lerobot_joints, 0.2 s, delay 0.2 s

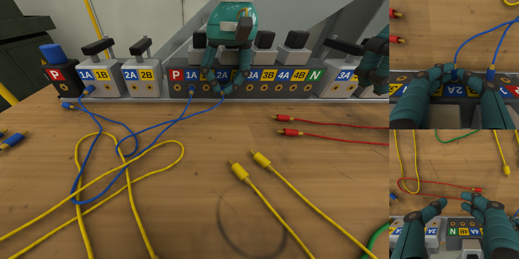R joints 83 82 -74 121 96 -81 -36, 379 -277 123, -1 0 -100, -6 100 0, 25, tips 0 -22 146, 12 21 146, -12 21 147. L joints 97 15 -84 59 96 -81 -28, 495 -65 56, -3 1 -100, 3 100 1, 5, tips 0 13 145, 12 -8 145, -12 -11 146. Torso joints 483. Base. Head 0 43. Camera 188 1 204, 73 0 -68, 0 -100 0
{"right_j1.pos": 83.2, "right_j2.pos": 82.1, "right_j3.pos": -74.2, "right_j4.pos": 121.0, "right_j5.pos": 95.5, "right_j6.pos": -81.3, "right_j7.pos": -36.1, "right_grip.pos": 20, "right_thumb_x.pos": 0.0, "right_thumb_y.pos": -21.8, "right_thumb_z.pos": 145.8, "right_index_x.pos": 11.5, "right_index_y.pos": 20.6, "right_index_z.pos": 146.5, "right_middle_x.pos": -11.5, "right_middle_y.pos": 20.6, "right_middle_z.pos": 146.6, "left_j1.pos": 97.4, "left_j2.pos": 14.6, "left_j3.pos": -84.5, "left_j4.pos": 59.1, "left_j5.pos": 95.9, "left_j6.pos": -80.6, "left_j7.pos": -28.4, "left_grip.pos": 4, "left_thumb_x.pos": 0.0, "left_thumb_y.pos": 12.8, "left_thumb_z.pos": 144.7, "left_index_x.pos": 11.5, "left_index_y.pos": -7.6, "left_index_z.pos": 145.3, "left_middle_x.pos": -11.5, "left_middle_y.pos": -10.7, "left_middle_z.pos": 145.6, "t1.pos": 482.7, "forward.pos": 0.0, "left.pos": 0.0, "turn_left.pos": 0.0, "pan.pos": 0.0, "tilt.pos": 43.0}

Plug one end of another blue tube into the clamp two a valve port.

{"right_j1.pos": 83.1, "right_j2.pos": 82.0, "right_j3.pos": -74.2, "right_j4.pos": 120.9, "right_j5.pos": 95.6, "right_j6.pos": -81.3, "right_j7.pos": -36.3, "right_grip.pos": 20, "right_thumb_x.pos": 0.0, "right_thumb_y.pos": -21.9, "right_thumb_z.pos": 145.8, "right_index_x.pos": 11.5, "right_index_y.pos": 20.7, "right_index_z.pos": 146.4, "right_middle_x.pos": -11.5, "right_middle_y.pos": 20.5, "right_middle_z.pos": 146.7, "left_j1.pos": 97.4, "left_j2.pos": 14.9, "left_j3.pos": -84.2, "left_j4.pos": 59.9, "left_j5.pos": 95.2, "left_j6.pos": -80.5, "left_j7.pos": -27.3, "left_grip.pos": 0, "left_thumb_x.pos": 0.0, "left_thumb_y.pos": -2.2, "left_thumb_z.pos": 138.2, "left_index_x.pos": 11.5, "left_index_y.pos": 2.0, "left_index_z.pos": 141.2, "left_middle_x.pos": -11.5, "left_middle_y.pos": 0.2, "left_middle_z.pos": 141.7, "t1.pos": 482.8, "forward.pos": 0.6, "left.pos": -0.1, "turn_left.pos": 0.0, "pan.pos": 0.1, "tilt.pos": 42.9}
